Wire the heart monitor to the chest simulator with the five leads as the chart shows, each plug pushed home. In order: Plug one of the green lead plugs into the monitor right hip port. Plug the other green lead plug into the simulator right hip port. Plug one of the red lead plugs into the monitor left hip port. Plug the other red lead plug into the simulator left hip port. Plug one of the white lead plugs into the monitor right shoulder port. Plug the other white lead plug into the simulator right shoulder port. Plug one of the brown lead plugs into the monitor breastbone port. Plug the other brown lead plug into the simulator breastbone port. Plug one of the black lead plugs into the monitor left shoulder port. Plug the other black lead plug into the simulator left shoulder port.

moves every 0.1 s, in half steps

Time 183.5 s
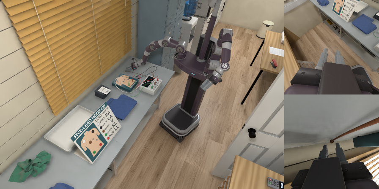C545 R466866718414550495505500400028e543774709 L627753522435568466474523594028e673678600

R498506498
R498504498
R498504498
R498502498
R500502498
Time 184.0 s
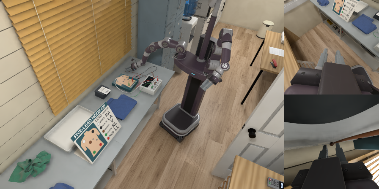C545 R465868718414550496505500400028e543776709 L627753522435568466474523594028e673678600

R500504500
R500504500
R498502498
R498504498
R500504498
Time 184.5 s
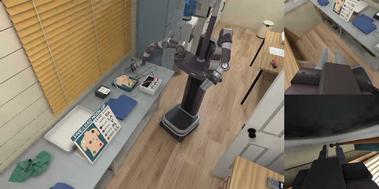C545 R464869717413550496505500400028e543778708 L628753522435568466474523594028e673678600

R502498500
hold
hold
hold
R502498500
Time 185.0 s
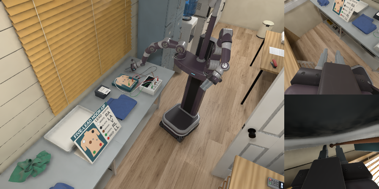C545 R464869717414550496505500400028e543778708 L627753522435568466474523594028e673678600

hold
R502498500500500500487
hold
hold
hold
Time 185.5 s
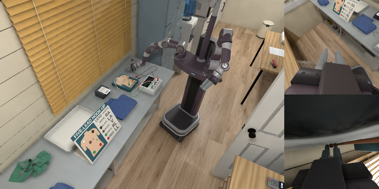C545 R464869717414550496505500400015e543778708 L627753522435568466474523594028e673678600

R502498500500500500485
hold
hold
hold
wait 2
R506474501490502497500
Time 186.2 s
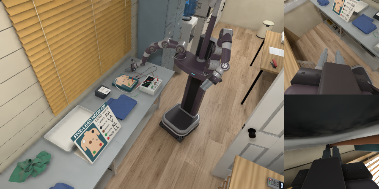C545 R464869717414550495505499400011e543778708 L627753522435568466474523594028e673678600

R508446501479504495500
R508420497471506492500
R509404491462508491500
R510390486458510490500
R510382484456510490500
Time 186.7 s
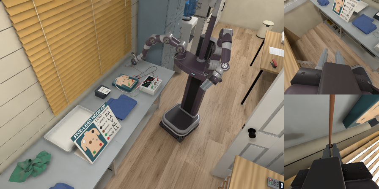C545 R466849716416554487497472404011e542755711 L627753522435568466474523594028e673678599

R507376481454510491500
R506376475454510491500
R506376469456510490500
R505378463460510490500
R504378457460510490500
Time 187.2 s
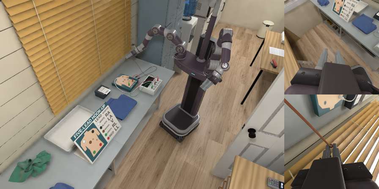C545 R468814708419553474481436425011e547726709 L627753522435568466474523594028e673678600

R503378453462508491500
R503382449464506491500
R501384441464506491500
R498390432466504489500
R495394422468502489500
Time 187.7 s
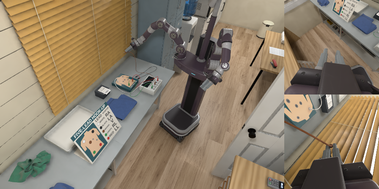C545 R468785693422551463470419450011e556706700 L627753522435568466474523594028e673678600

R491404412468500489500
R488416403468498489500
R480432392469498484500
R475450386471498482500
R473476383471500478500
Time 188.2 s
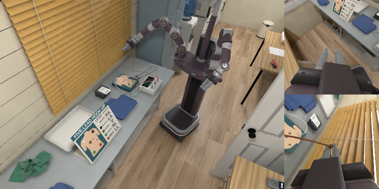C545 R462768667429550450458414473011e559698689 L627753522435568466474523594028e673678600

R471502385470502474500
R472534395471506470500
R475560411475510465500
R480582430478516461500
R487596453480522459500
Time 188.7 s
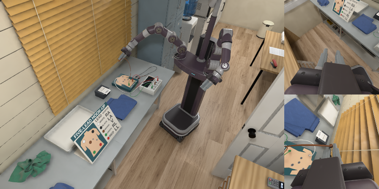C545 R455783643442559444430428497011e548708679 L627754522435568466474523594028e673678600

R499604480482528458500
R507606505484532458500
R514604526486534458500
R518602540488536457500
R521600545488538459500
